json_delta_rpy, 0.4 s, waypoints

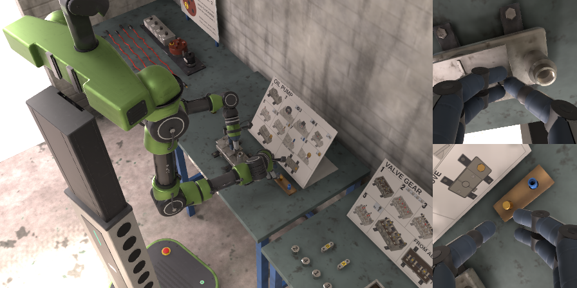R 509 -304 957, 45 -9 -89, -72 -63 -30, 19, tips 0 -19 146, 12 17 147, -12 17 147. L 511 -79 932, 0 1 -100, -56 -83 0, 0, tips 0 8 143, 12 -6 145, -12 -6 145. Base. Camera -473 -1052 2517, 45 49 -75, 68 -73 -8

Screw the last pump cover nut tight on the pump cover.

{"right": {"position": {"x": -2.1, "y": 1.1, "z": 1.1}, "rotation": {"roll": 0.0, "pitch": -0.1, "yaw": 0.0}, "thumb": {"thumb_x": 0.0, "thumb_y": -0.5, "thumb_z": 0.0}, "index": {"index_x": 0.0, "index_y": 0.7, "index_z": 0.0}, "middle": {"middle_x": 0.0, "middle_y": 0.1, "middle_z": 0.0}}, "left": {"position": {"x": 2.1, "y": -0.1, "z": 7.1}, "rotation": {"roll": -0.3, "pitch": -0.3, "yaw": 29.5}, "grip": 0.12, "thumb": {"thumb_x": 0.0, "thumb_y": 8.5, "thumb_z": 2.1}, "index": {"index_x": 0.0, "index_y": -8.6, "index_z": 1.4}, "middle": {"middle_x": 0.0, "middle_y": -9.0, "middle_z": 1.0}}, "base": {"forward": -0.1, "left": 0.1, "turn_left": 0.0}}
